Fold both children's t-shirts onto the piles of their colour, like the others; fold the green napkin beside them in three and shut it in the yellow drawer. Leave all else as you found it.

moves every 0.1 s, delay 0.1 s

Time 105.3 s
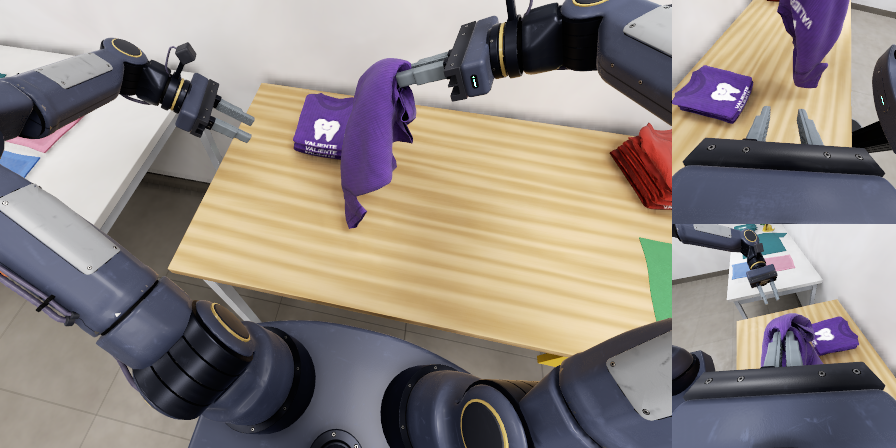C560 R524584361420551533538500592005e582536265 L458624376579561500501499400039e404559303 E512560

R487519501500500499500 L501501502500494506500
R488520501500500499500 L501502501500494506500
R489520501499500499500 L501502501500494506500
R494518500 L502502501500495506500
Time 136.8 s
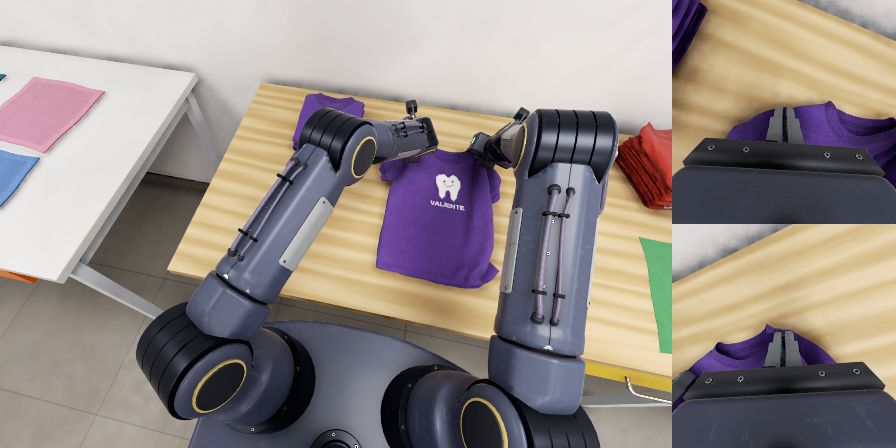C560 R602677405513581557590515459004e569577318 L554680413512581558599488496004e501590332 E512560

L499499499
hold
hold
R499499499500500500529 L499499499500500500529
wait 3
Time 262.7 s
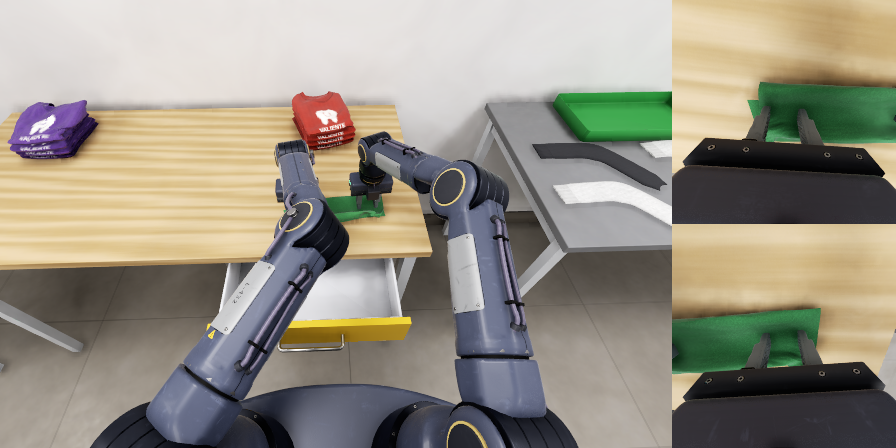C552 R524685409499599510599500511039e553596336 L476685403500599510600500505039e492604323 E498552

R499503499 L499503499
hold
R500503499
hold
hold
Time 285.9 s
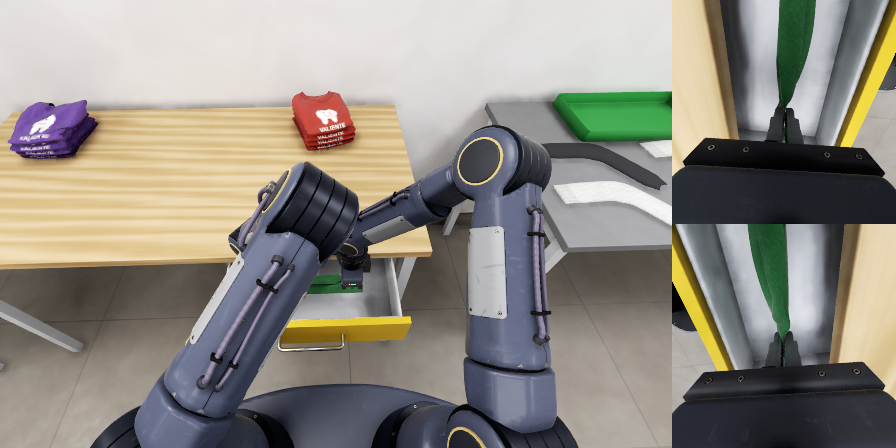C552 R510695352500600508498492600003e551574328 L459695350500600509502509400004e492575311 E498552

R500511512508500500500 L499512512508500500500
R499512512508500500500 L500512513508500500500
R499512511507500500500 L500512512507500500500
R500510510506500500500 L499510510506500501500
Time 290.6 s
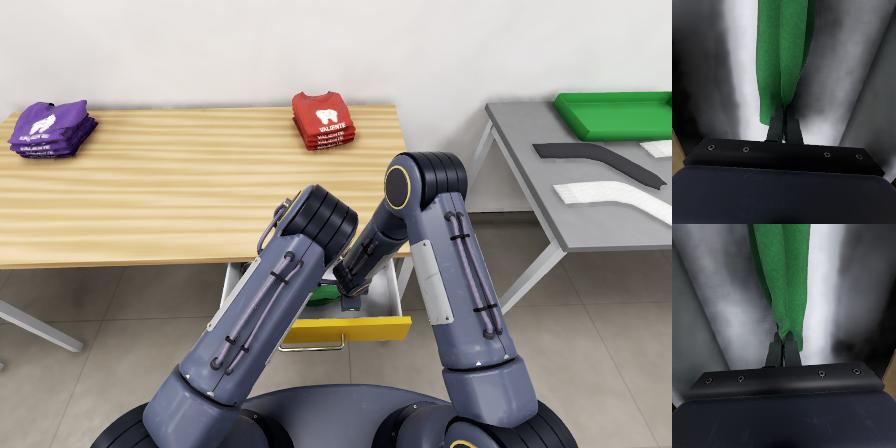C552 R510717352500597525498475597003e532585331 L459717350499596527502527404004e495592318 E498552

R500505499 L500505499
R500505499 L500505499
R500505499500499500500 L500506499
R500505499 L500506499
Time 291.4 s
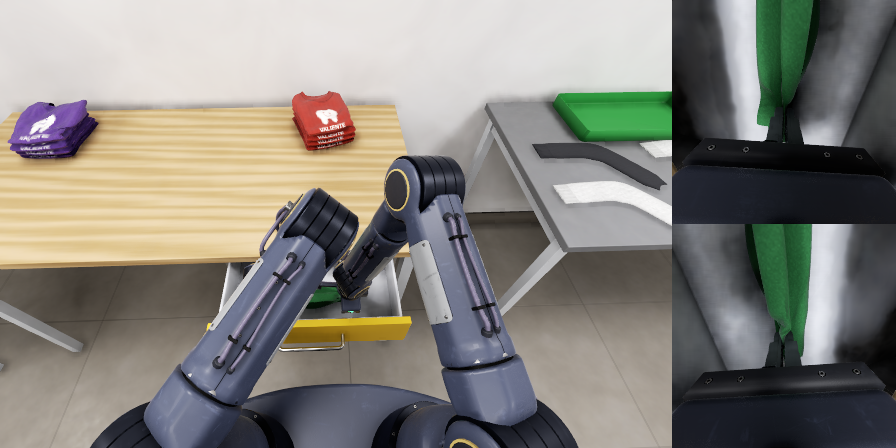C552 R510719352500597525497475597003e532587332 L459719350499596527502527404004e495594319 E498552

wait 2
R501498499500500500540 L500498499500500501540
R501496499500500500540 L500496498500500501540
R500495498500500500540 L500495498500500500540
R500495498501500500540 L500495498500500500540
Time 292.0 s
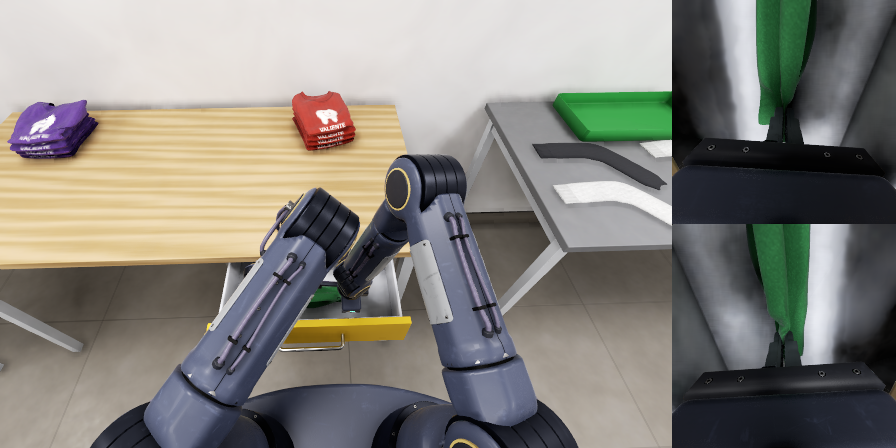C552 R510718352500597525498475597003e533586331 L459717350498596527502527404016e495593318 E498552

R500495498501500500540 L500495498500500500540
R500496498500500500540 L500496498500500500536
R500496498500500500536 L500496499
R500497499 L500497499
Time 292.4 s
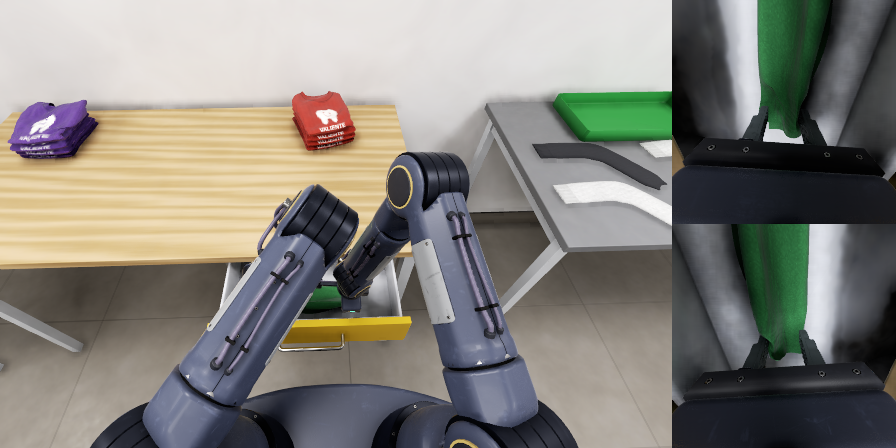C552 R510716351500597526497474597053e533584331 L459716349498596526502526404059e495591318 E498552

hold
hold
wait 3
R501496497498500500500 L500496498498500499500
R500491497496500500500 L500491497496501499500
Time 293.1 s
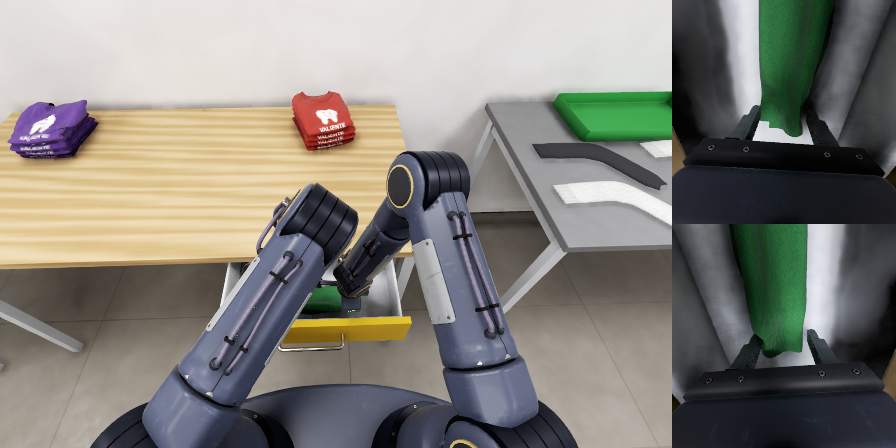C552 R510716351500597525498475597066e533583330 L459716349498597526502526403067e493589318 E498552

R499486498494500500500e506488496 L500487497494500499500e469474506
R500484498492500500500 L501485497492500499500e463472506
R501485498490500500500 L501485499491501499500e480481501
R501487498489500500500 L500486500491501500500e506493494
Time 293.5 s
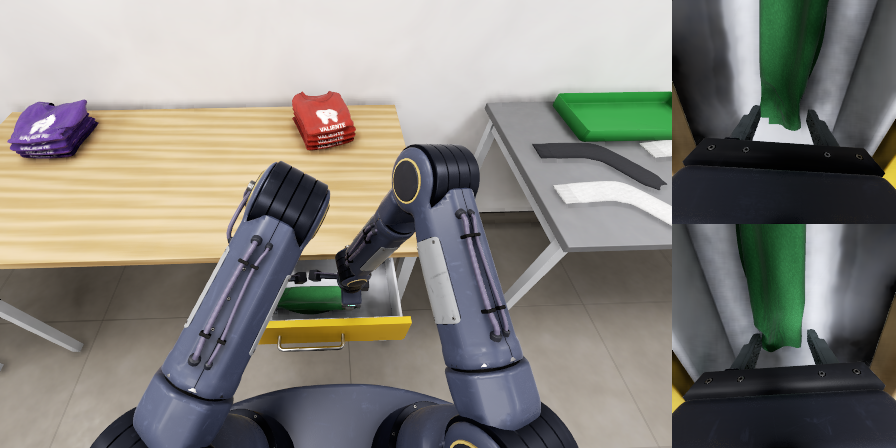C552 R510710350500599516498484599066e541580330 L459710349501599517502517401067e482579320 E498552

R501489498491500500500 L499489498491500500500e520504492
R500490498492500500500 L499490498492500500500e517506494
R499492499494500500500 L499492498494500500500
R500495499496500500500 L500494499496500500500
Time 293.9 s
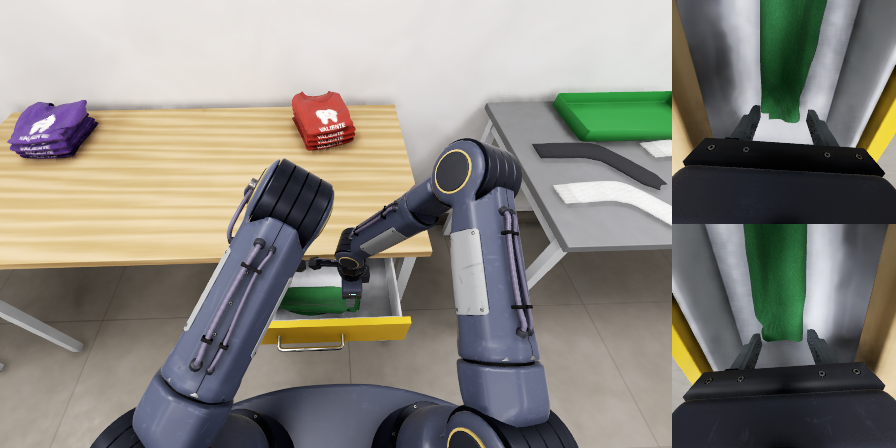C552 R510705350500600502498498600066e552582332 L459705348501600505501505400067e488580317 E498552

R500497499
L500499499499500500500
hold
hold
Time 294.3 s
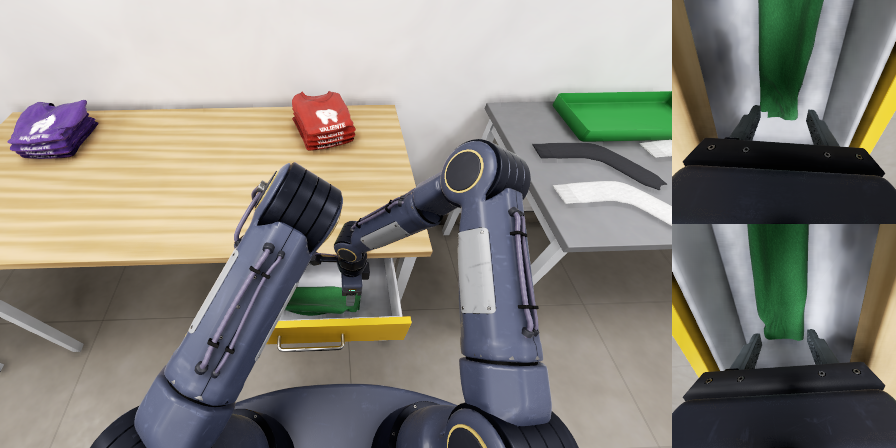C552 R510705350500600500498500600066e553583332 L459705348500600501501501400067e489580317 E498552

R500492499 L500493499500500500463
R501483499 L501486498
R501472499 L502479498500499500500
R501466498500500499500 L502474498
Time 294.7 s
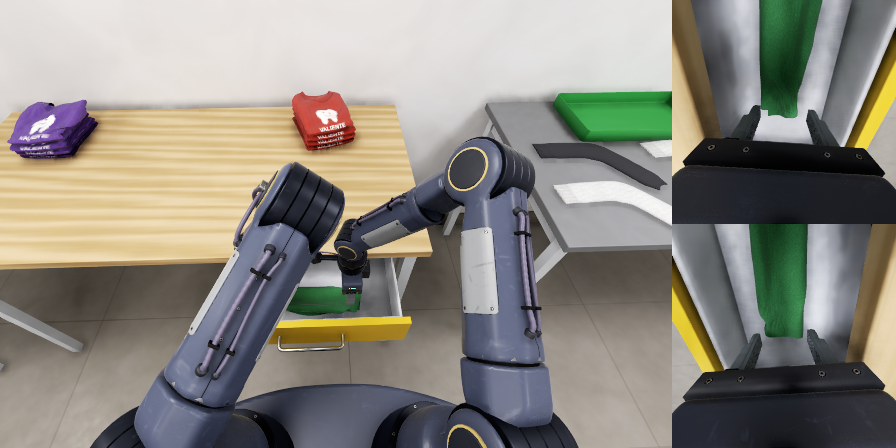C552 R511700350500600500498500600066e555578330 L459701348500600501501501400056e491577314 E498552

R501462498 L502470497
R502463497 L501471497499500500500
R504464498500499500500 L502472497499499500500
R507465498 L504474494
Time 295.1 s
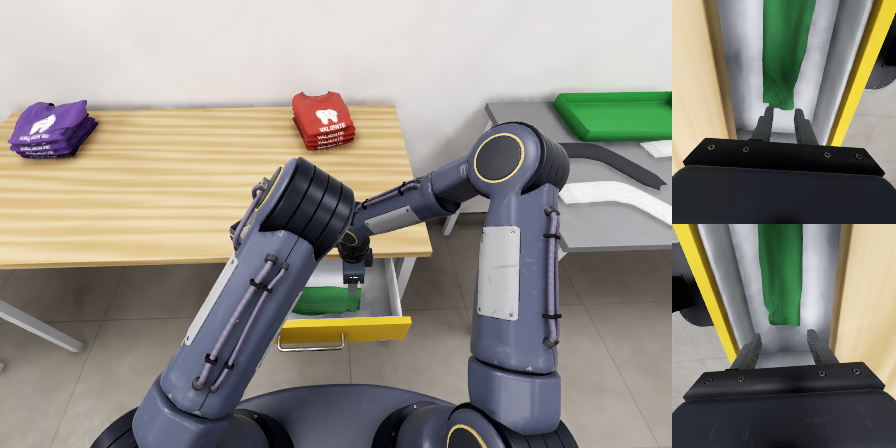C552 R511684349501600500498500600066e560568323 L460689347500600501502501400030e493570307 E498552

R514471497 L507480488
R522478496 L510487484501500500500
R530482496 L513491479
R532484496 L514494477502500500500
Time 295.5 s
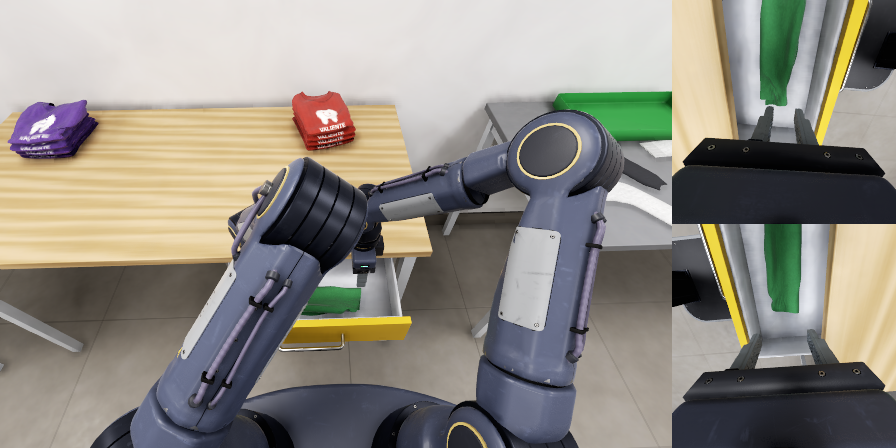C552 R519673348500600500497500600066e568561316 L463681342500600501503501400030e496564299 E498552

R534485496 L515495476
R534486495 L515496475502500500500
R534486495 L515496475
R534486496 L514498476502500500500
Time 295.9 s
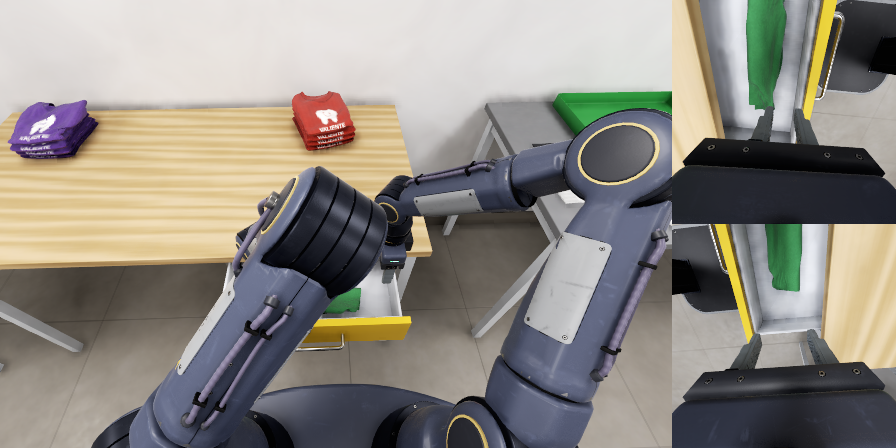C552 R533667347500600500497500600066e578556307 L469679332500600504503504400030e499559290 E498552

R535488495499502500500 L514502478502500500500
R535490495500504500500 L513507480502500500500
R534492495500505500500 L512511482503500500500
R536493494500506499500 L512513481503500500500
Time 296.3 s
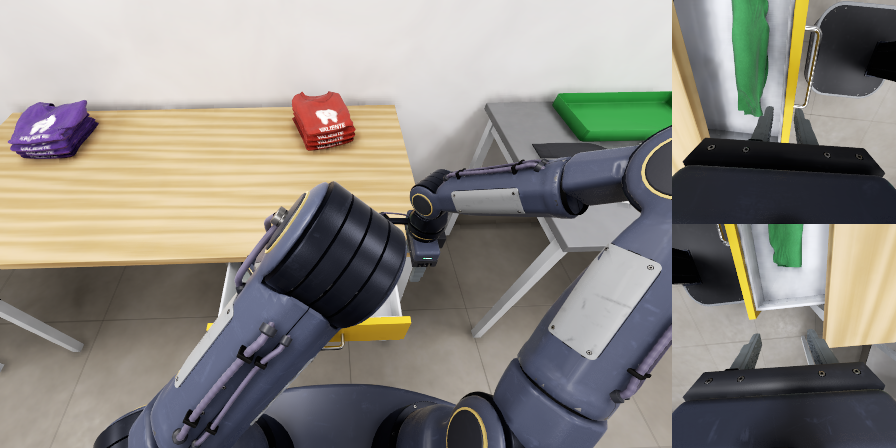C552 R548662345500600500501500600066e585552297 L475681324500600507503507400030e500557284 E498552

R535494494500506499500 L512514482503500500500
R535493494500506500500 L512514482503500500500
R533493495500506500500 L511513484503500500500
R528494496500505500500 L509511486502500500500
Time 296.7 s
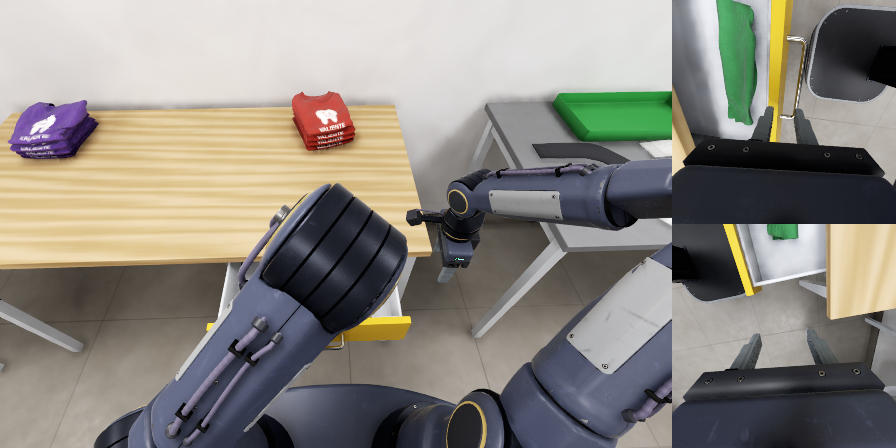C552 R563660343500600500510500600066e589549289 L481687316500599512503512401030e500557285 E498552

R520496497500503500500 L506508489501500500500
R514497497500502499500 L504506492501500500500
R506498498 L502503496
R501499499 L500501498
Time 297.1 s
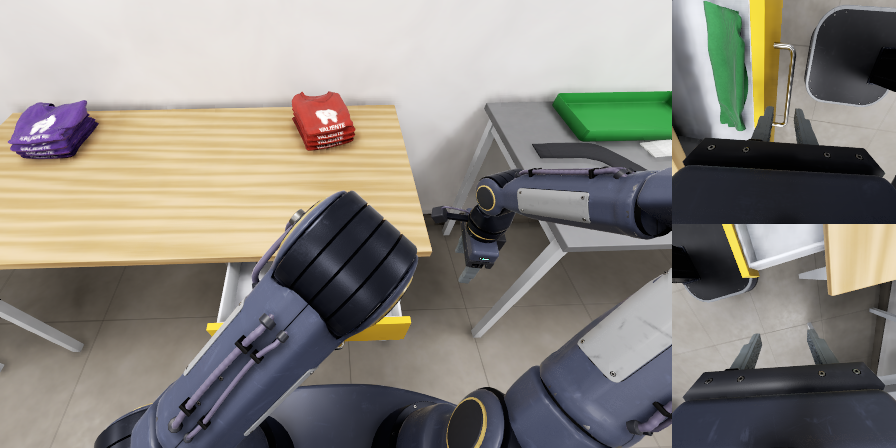C552 R571658342500600500514500599066e590548286 L483691313499599514503514401030e504560284 E498552

hold
R499499499
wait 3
R498499499 L498500499
hold
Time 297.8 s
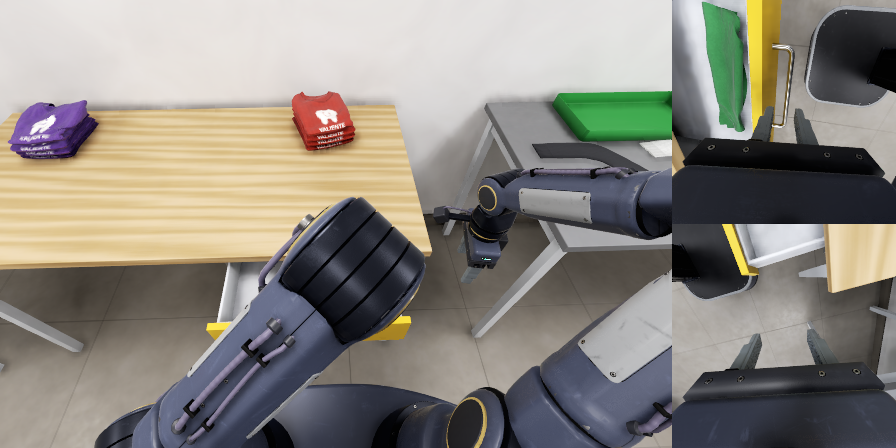C552 R572658342501600500514500599066e590548286 L484691312499599514503514401030e504560284 E498552

hold
hold
L499505499501500500500
L499512500
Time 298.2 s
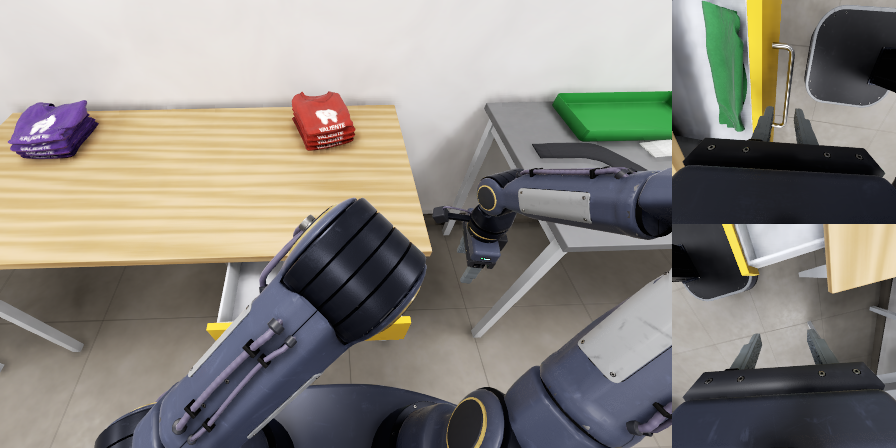C552 R571658342501600500514500599066e590548286 L483691312499599514503514401030e506562283 E498552

L500519501502501500500
R499499499 L500524501503501499500
L499527501503500500500
L499527502503500500500
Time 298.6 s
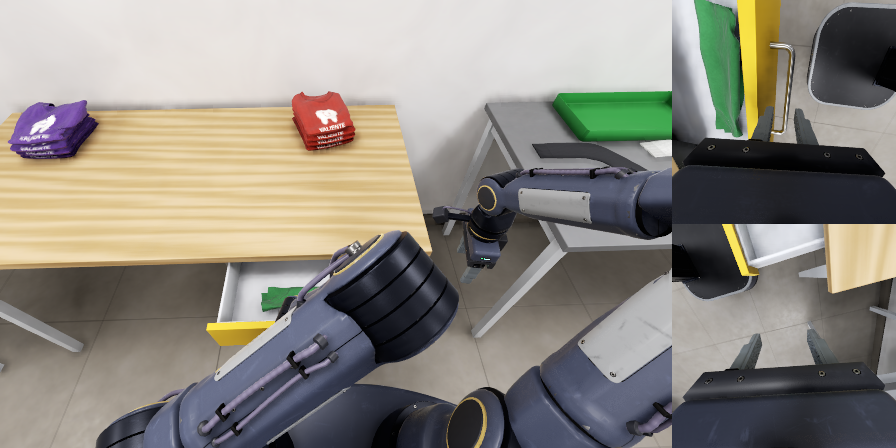C552 R571658342501600500514500599066e590548286 L483701313499599517503517402030e518577282 E498552

L499524502503500500500
L499521501503500500500
L500515500
L499510500
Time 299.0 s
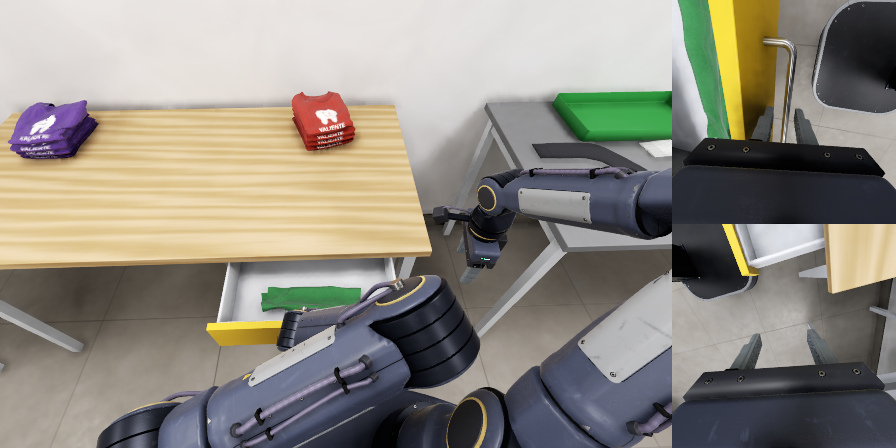C552 R571658342501600500514500599066e590548286 L483710314499598521503521402030e524590280 E498552

L499505500501500499500
hold
hold
L499500499500500500495
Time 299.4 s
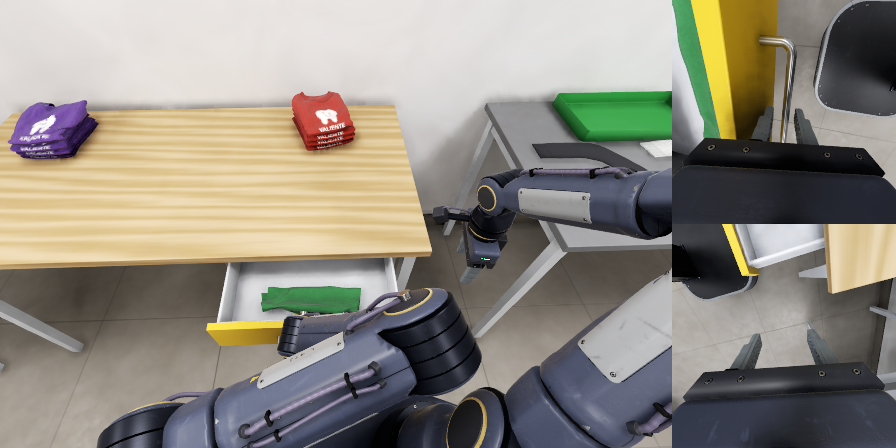C552 R571658342501600500514500599066e590548286 L483712314500598522503522402030e525592280 E498552

hold
hold
hold
L499499499500500500495
hold
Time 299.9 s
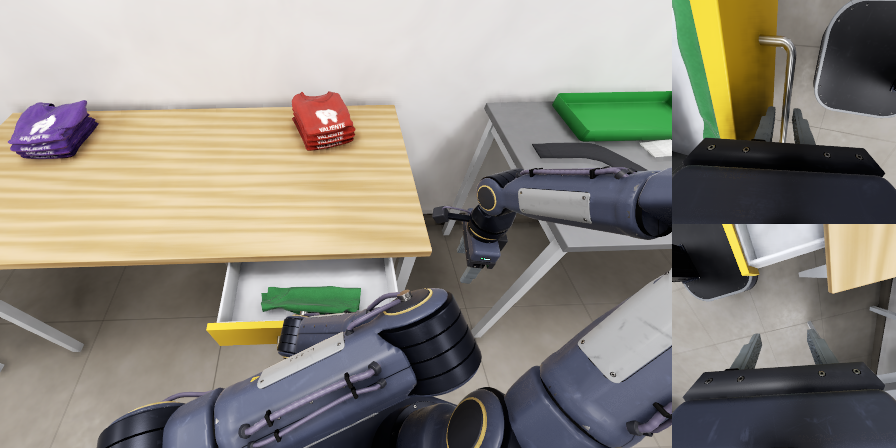C552 R571658342501600500514500599066e590548286 L483712314500598521503521402020e525592280 E498552

L499500499500500500495
hold
L500500499500500500495
L500499499
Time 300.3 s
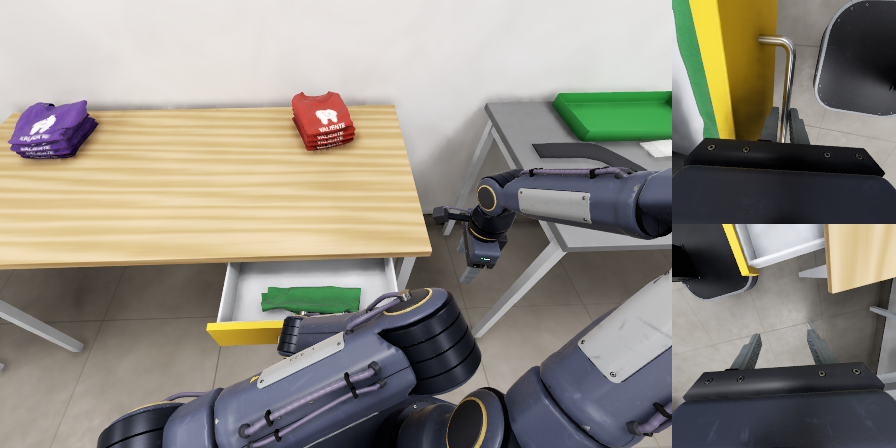C552 R571658342501600500514500599066e590548286 L483712314500598521503521402010e525592280 E498552

L500499499500500500497
Le501502497
hold
hold
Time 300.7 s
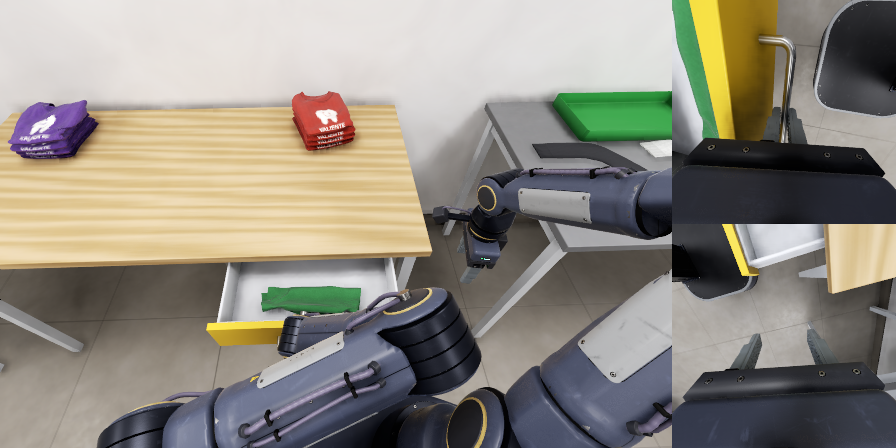C552 R571658342501600500514500599066e590548286 L483712314499598521503521402010e526593279 E498552

hold
Le495493508
Le486485521
Le479479530
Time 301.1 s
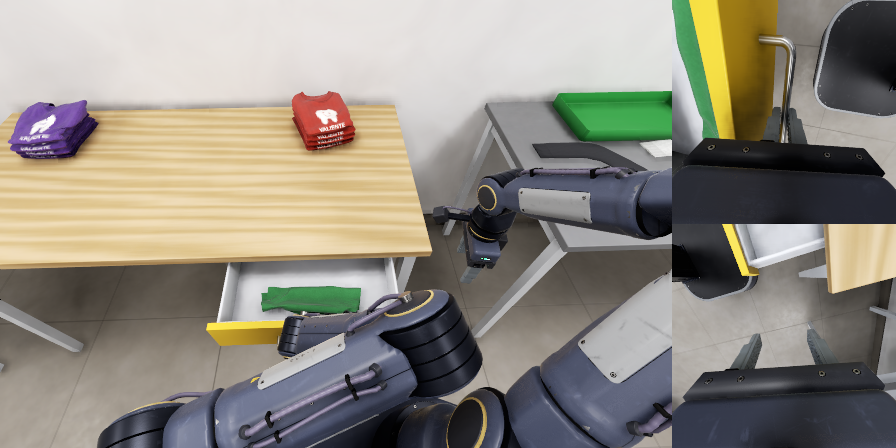C552 R571658342501600500514500599066e590548286 L483712314499598521503521402010e523590283 E498552

Le476480531
Le475483530
Le476486527
Le477488524
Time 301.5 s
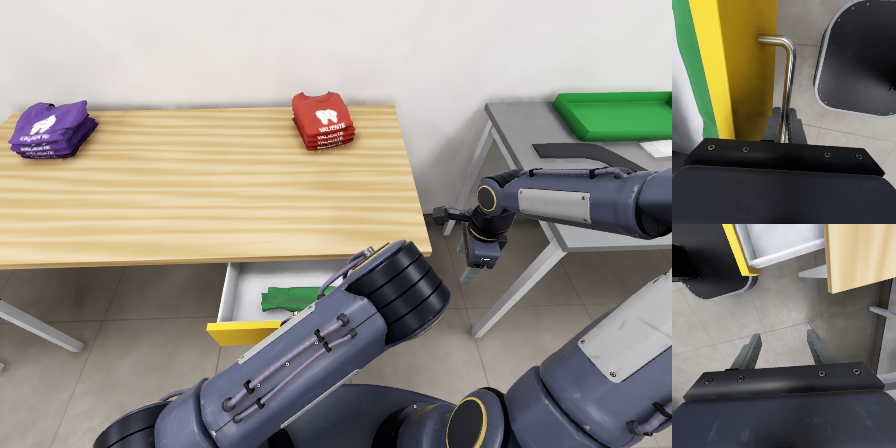C552 R571659342501600500514500599066e590548286 L483712314499598521503521402010e514583295 E498552

Le477490522
Le478492521
Le478493520
L500499501e480495517
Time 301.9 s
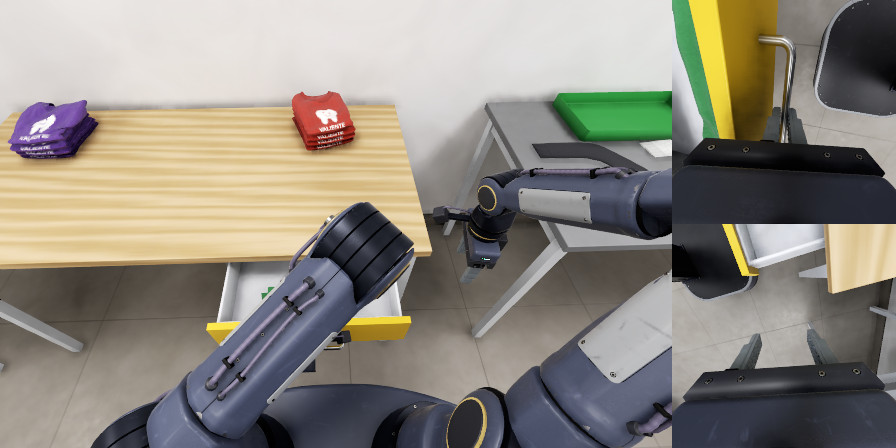C552 R571658342501600500514500599066e590548286 L483712314499598521503521402010e505580303 E498552

L500499505502501499500e490499509
L500499512505501500500e501502501
L500499520509501500500
L500499525511501500500
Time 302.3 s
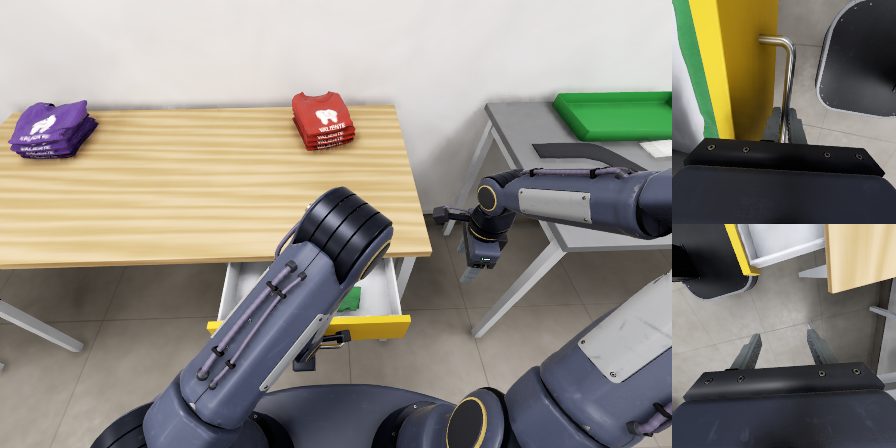C552 R571658342501600500514500599066e590548286 L483712317498597525503525403010e505580305 E498552

L500499527511502500500
L500498528512502500500
R499499499 L500498527512502500500
L500498526512502499500
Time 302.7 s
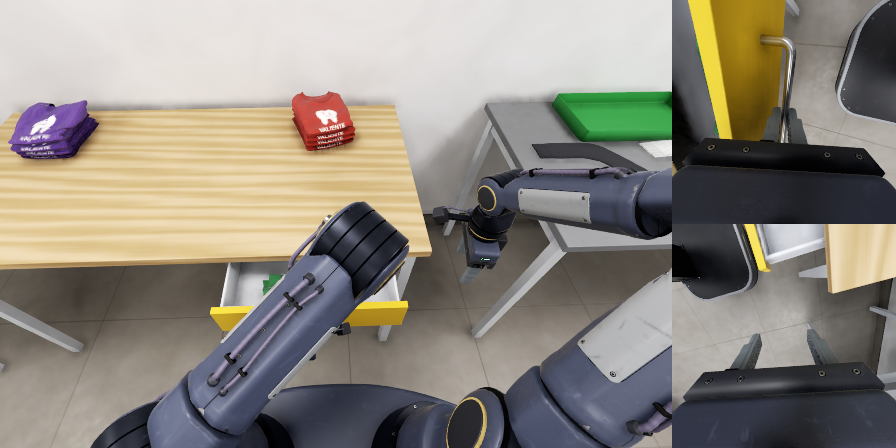C552 R571659342501600500514500599066e590548286 L483712327498592539503540408010e510585301 E498552

L500498526512502499500
L500498526512502500500
L500498527512501500500
L500498526512502500500
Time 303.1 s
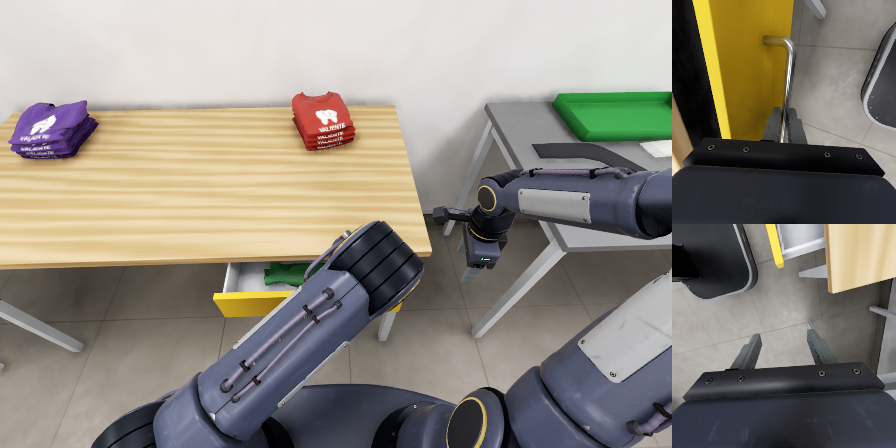C552 R571658342501600500514500599066e590548286 L482712338498585553503553415010e514591299 E498552

L500498527511502500500
L500498527510502500500
L500498527510502500500
L500498526510502501500
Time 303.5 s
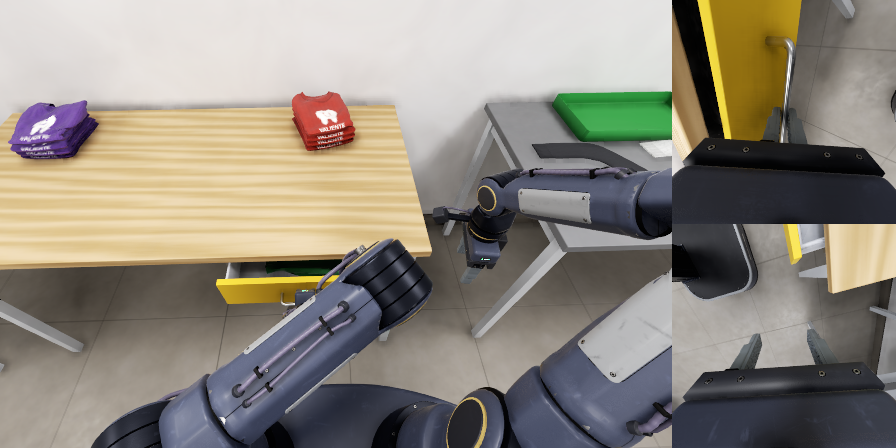C552 R571658342501600500514500599066e590548286 L482711348498577564503564424010e517598298 E498552

L500498525510502501500
L500498521508502500500
L500498516506502500500
L500498511505502500500
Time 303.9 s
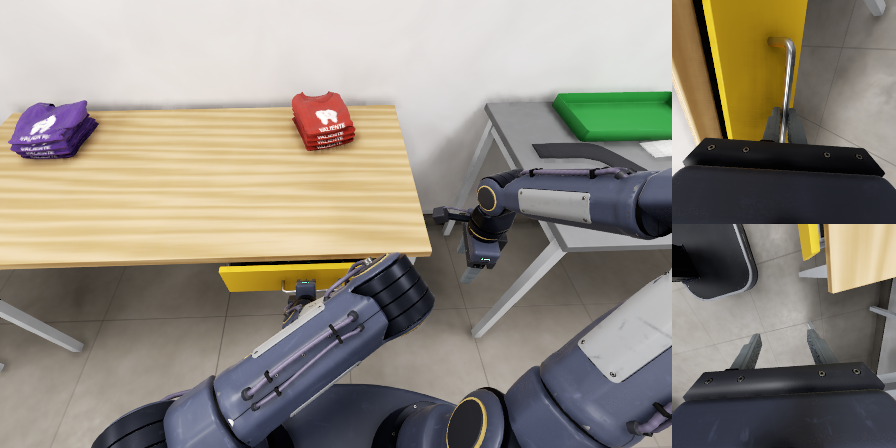C552 R571658342501600500514500599066e590548286 L482711357497569573502573431010e518603298 E498552

L501498507
hold
hold
hold
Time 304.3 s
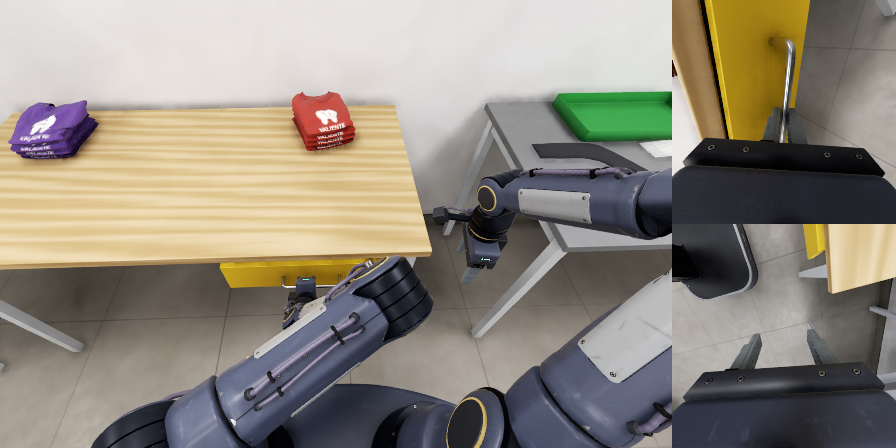C552 R571658342501600500514500599066e590548286 L482711359497567574502575433010e519604298 E498552

hold
L501498502
L501498503
L501498504
L501498504502501500500
L501498504
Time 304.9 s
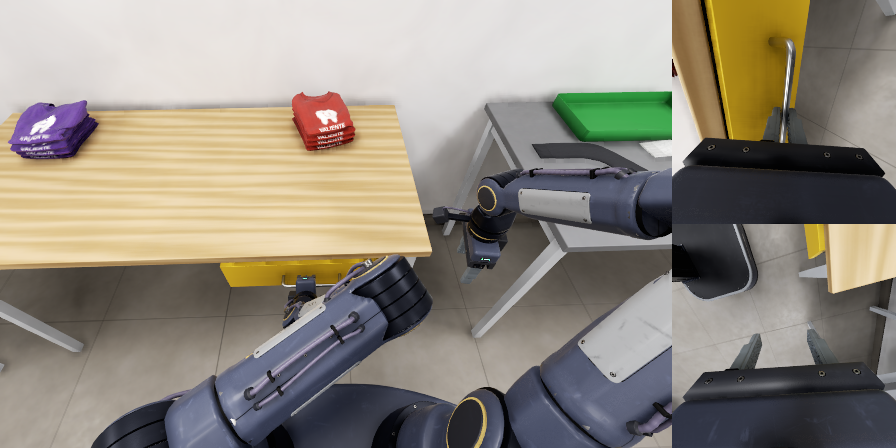C552 R571658342501600500514500599066e590548286 L482711360497567575502575433010e519605298 E498552

L501498504
L501498504501502500500
L501498503
L501498502
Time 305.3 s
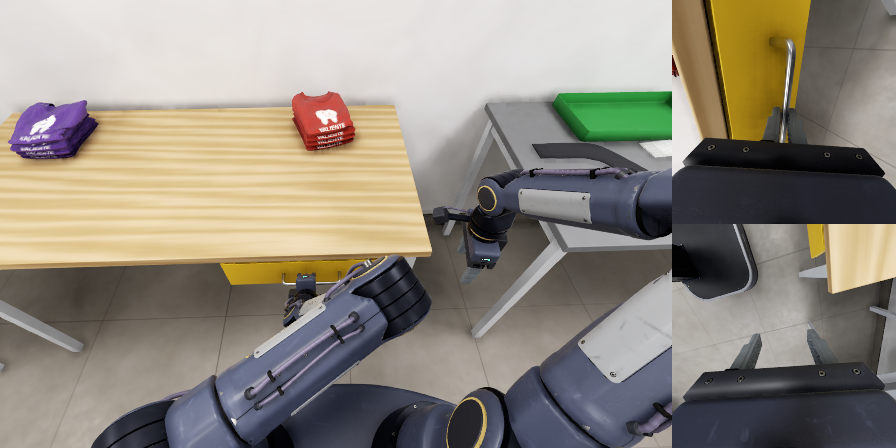C552 R571658342501600500514500599066e590548286 L482711362497566575502575434010e518605299 E498552

L501498502502501500500
L501498502
L501498503
L501498504501502500500
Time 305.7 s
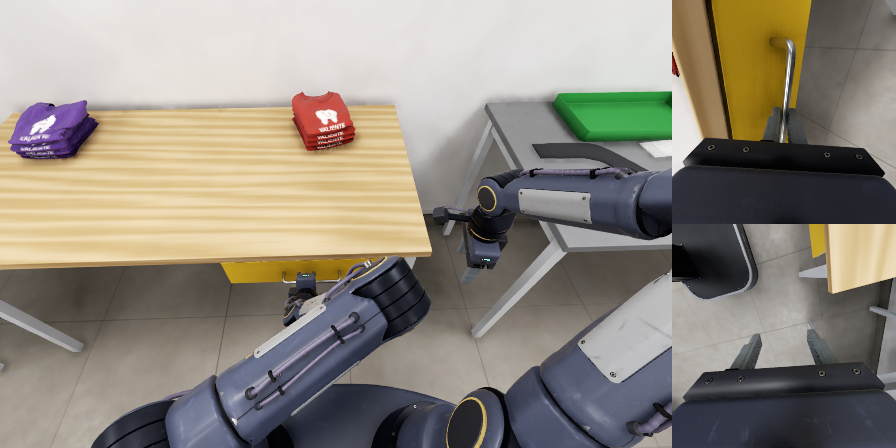C552 R571658342501600500514500599066e590548286 L482711363497565576502576435010e518606299 E498552

L501498504
hold
L500499499500500500500
L500499500501501500500
hold
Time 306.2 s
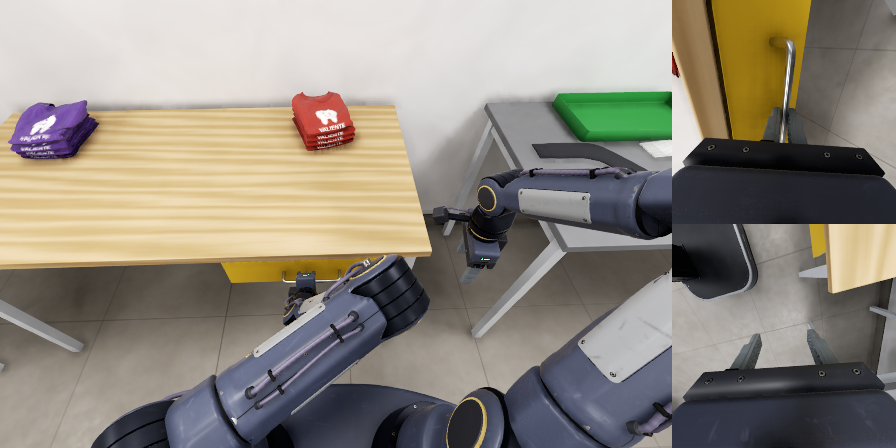C552 R571658342501600500514500599066e590548286 L482711363497565576502576435010e518606299 E498552

hold
hold
hold
L501498500500501500517
hold
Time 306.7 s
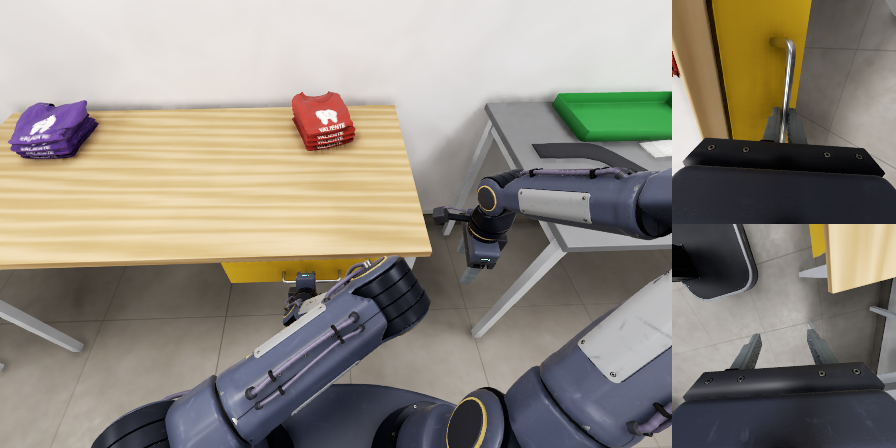C552 R571658342501600500514500599066e590548286 L482711363498565576502576435010e518606299 E498552

hold
hold
L500499499501501501500
hold
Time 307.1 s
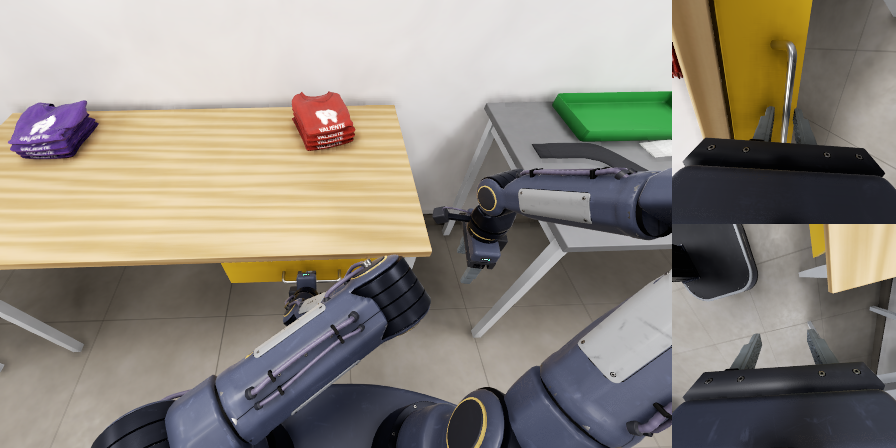C552 R571658342501600500514500599066e590548286 L482711363498564577501577436027e518606298 E498552

hold
hold
L499499498
L499495494
L500490489
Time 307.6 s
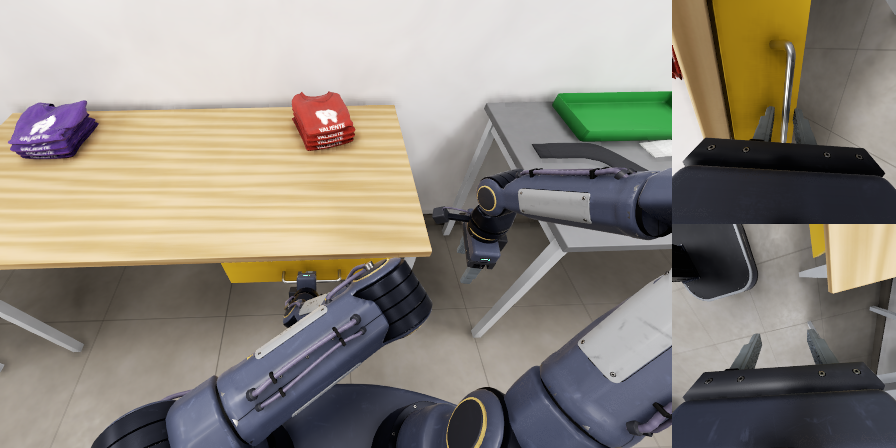C552 R571658342501600500514500599066e590548286 L482710362498564577501577436027e519606298 E498552

L500488486
L500488486
L500489486
L499489486
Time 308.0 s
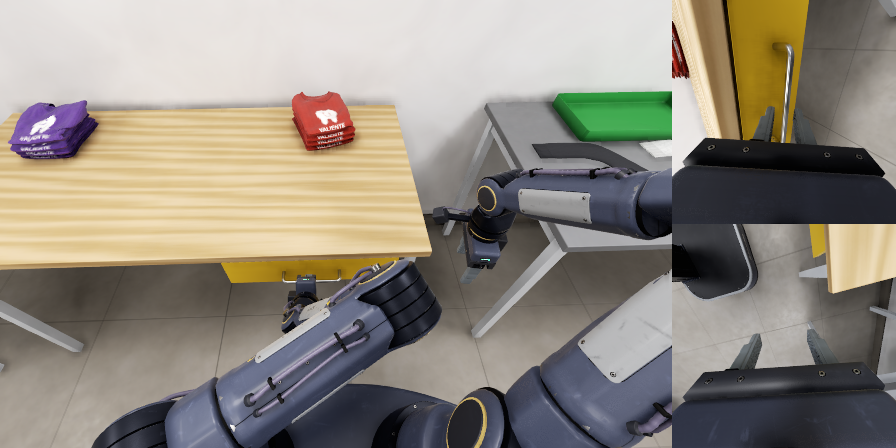C552 R571658342501600500514500599066e590548286 L482705356498564577501577436027e521601294 E498552

L499492491
hold
hold
R499499499500500500540 L495494494498500499540
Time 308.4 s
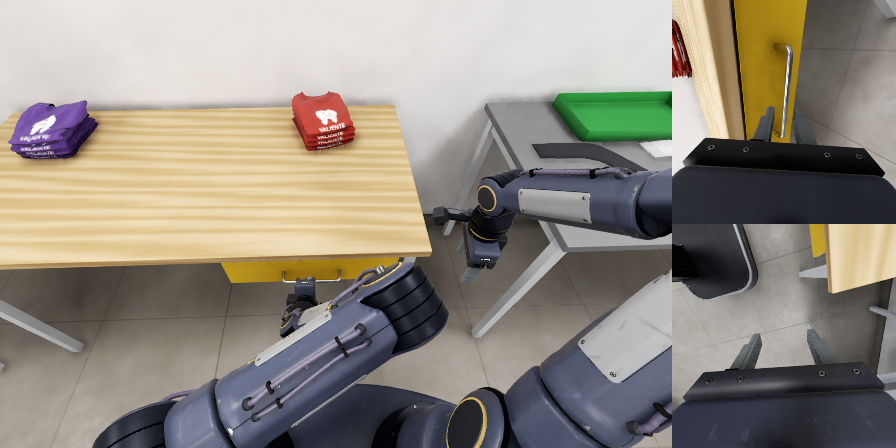C552 R571658342501600500514500599066e590548286 L482703354498564577501577436027e521599293 E498552

R499499499500500500540 L489487487495500499540
R499499499500500500540 L483480481493499499540
R499499499500500500540 L478475476491499500540
R499499499500500500540 L476473475490500500540
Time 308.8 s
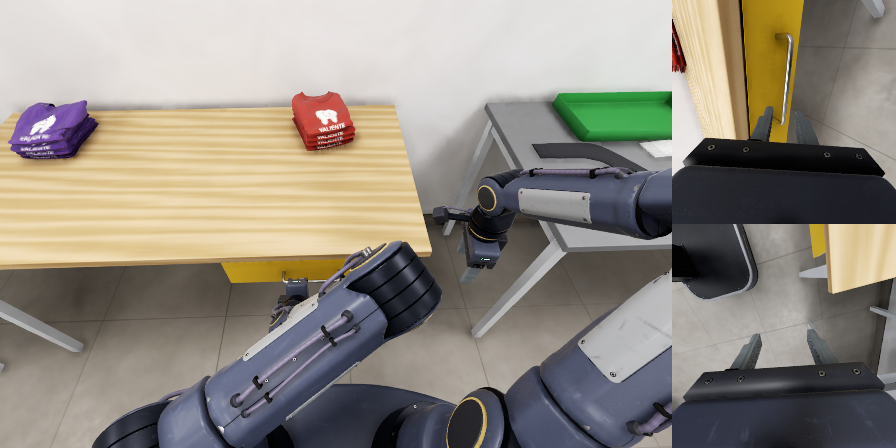C552 R571659342501600500514500599077e590548286 L476696347498571570502570429045e515586295 E498552

R499499499500500500533 L474473476489499499540
L471475482489497499540
L467477487489495498536
L464478492489494498500
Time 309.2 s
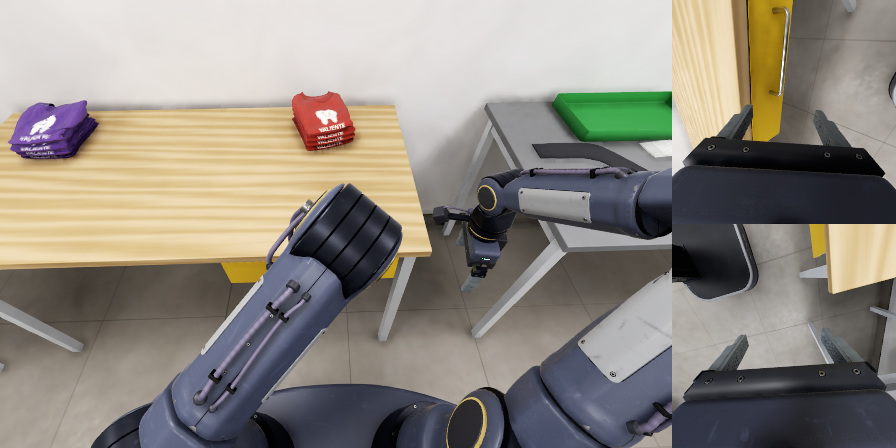C552 R571659342500600499514501599110e590548286 L462684339497583556507556417109e497566300 E498552

L461479496489493498500
L461480498489493498500
L460479498489493498500
L460478498489493498500
